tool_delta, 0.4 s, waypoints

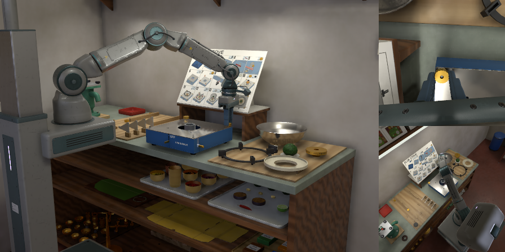R 169 414 1803, -2 100 1, -52 0 -86, 23. Base. Camera 508, 0 23 97, 100 0 0

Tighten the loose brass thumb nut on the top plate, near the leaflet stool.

R506501499500502583513 B500500499
